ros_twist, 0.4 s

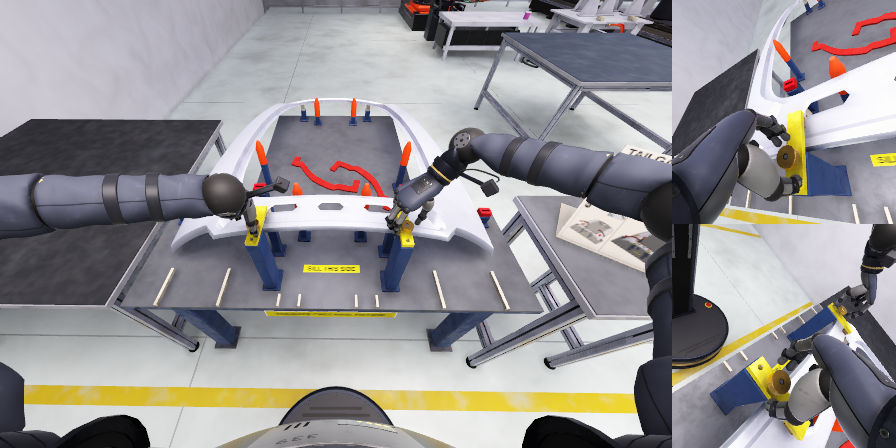R 528 -183 292, 0 0 -100, -37 93 0, 49, tips 15 15 124, 24 79 126, 6 79 125, -10 40 66, -21 39 59. L 532 216 292, -1 -1 -100, -92 -38 1, 49, tips 15 -14 124, 24 -79 126, 6 -78 125, -10 -40 66, -21 -39 60. Base. Head 0 50. Camera 127 0 774, 64 0 -77, 0 -100 0

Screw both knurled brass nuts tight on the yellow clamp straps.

right_twist: {linear: {x: 0.001, y: 0.002, z: 0.000}, angular: {x: 0.01, y: -0.01, z: 2.21}}
right_gripper: {position: 0.049}
right_thumb: {thumb_x: 0.000, thumb_y: 0.000, thumb_z: 0.000}
right_index: {index_x: 0.000, index_y: 0.000, index_z: 0.000}
right_middle: {middle_x: 0.000, middle_y: 0.000, middle_z: 0.000}
right_ring: {ring_x: 0.000, ring_y: 0.000, ring_z: 0.000}
right_little: {little_x: 0.000, little_y: 0.000, little_z: 0.000}
left_twist: {linear: {x: -0.001, y: 0.000, z: -0.001}, angular: {x: 0.01, y: -0.01, z: 2.22}}
left_gripper: {position: 0.050}
left_thumb: {thumb_x: 0.000, thumb_y: 0.000, thumb_z: 0.000}
left_index: {index_x: 0.000, index_y: 0.000, index_z: 0.000}
left_middle: {middle_x: 0.000, middle_y: 0.000, middle_z: 0.000}
left_ring: {ring_x: 0.000, ring_y: 0.000, ring_z: 0.000}
left_little: {little_x: 0.000, little_y: 0.000, little_z: 0.000}
cmd_vel: {linear: {x: 0.000, y: 0.000}, angular: {z: 0.000}}
head: {pan: 0.00, tilt: 0.00}
